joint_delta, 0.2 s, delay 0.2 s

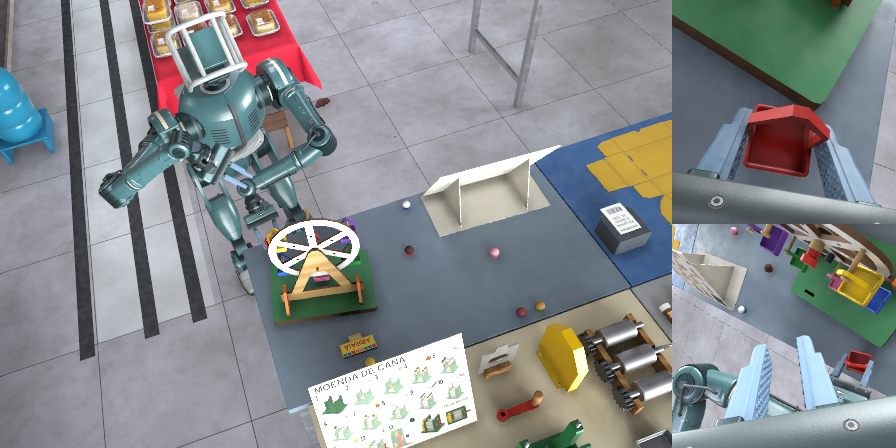R joints 108 47 -66 97 -72 81 46, 482 -125 448, 38 56 -73, 32 -82 -46, 22. L joints 83 -1 -109 102 -146 85 109, 442 -90 65, 70 -7 -71, -10 -100 0, 52. Torso joints 334. Base. Camera 1586 -423 1631, -54 28 -79, 56 83 -9

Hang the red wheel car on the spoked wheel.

R500500500501500500500500 L606600571539588424361496 B500500500
